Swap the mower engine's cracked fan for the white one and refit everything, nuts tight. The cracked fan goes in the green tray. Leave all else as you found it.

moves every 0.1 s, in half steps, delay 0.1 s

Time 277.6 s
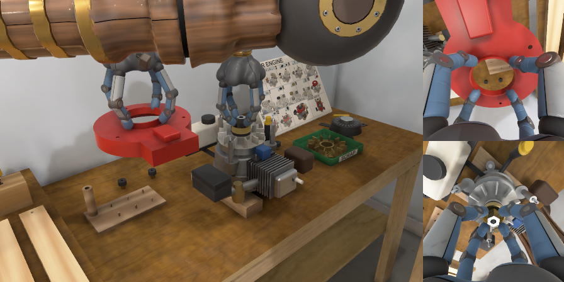C526 R514596480500600500558500418036t500472679i528500678m500528679r472500679e610490500 L453573436500600500463500407091t500555678i556500678m501444678r445500678e411508341

R504500499500410500500e500514502
R504500499500410502500e500506500
R502498498500418502500t500503500i498500500m500498500r503500500
R502498498500450500500t500508500i493500500m500492500r509500500
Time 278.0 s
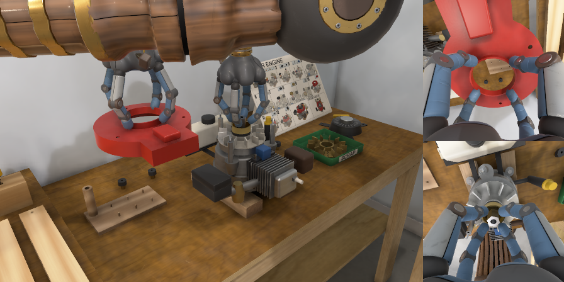C526 R514597481500600500597500474036t500472679i528500678m500528679r472500679e610491501 L453573436500600500462500407091t500555678i556500678m501444678r445500678e411507341

Rt500512500i489500500m500489500r513500500
Rt500508500i491500500r506500499
R504498499500508500500t500507496i490500495m500490495r512500494
R504500499500540500500t500516489i477500484m500477484r525499483e496498499
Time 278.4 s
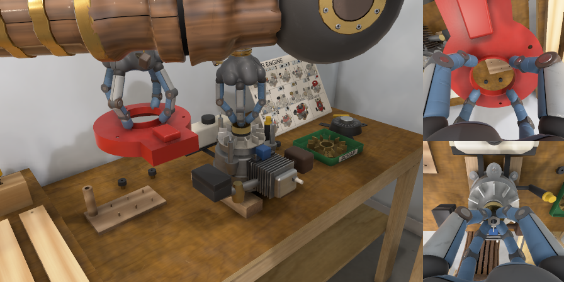C526 R514596480500600500599500487021t500480680i521500680m500521680r479500680e610492501 L453573436500600500462500407091t500555678i556500678m501444678r445500678e411507341

R504500499500574500500t500522485i469501478m500470478r533499477
R502496498500588500500t500523484i467501476m500468477r534499475e496496499
R504496499502592500500t500524484i467501476m500467477r535498475
R504496499502592500500t500523484e494496499
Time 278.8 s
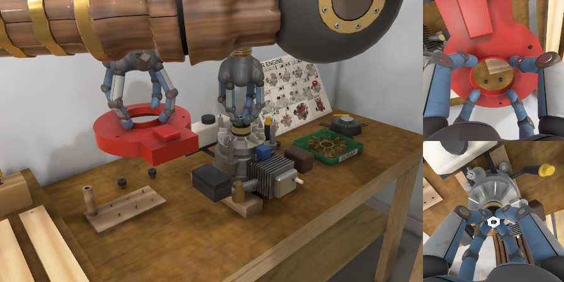C526 R514597480500600500578500437018t500482678i519499678m500519677r481501678e610491501 L453573437500600500462500407091t500555678i556500678m501444678r445500678e411507341

R504494499500590500500
R502494498500590500500e494496499
R502494498500590500500
R502494498500590500500e492496498
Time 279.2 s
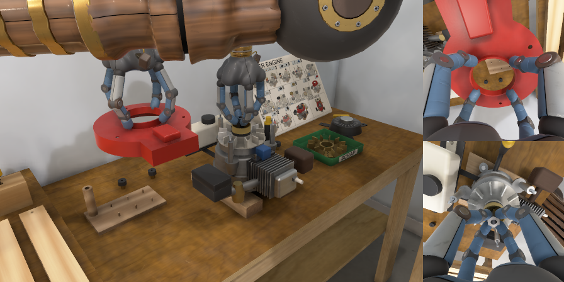C526 R514597481500600500519500402018t500481677i519499677m500519677r481501678e610490500 L453573437500600500463500407091t500555678i556500678m501444678r445500678e411507341

R504494499500590500500t500523485i467503476m500468477r534497475e493488496
R504494499500590500500
R502494498500590500500e494498499
R502494498500590500500e492494498
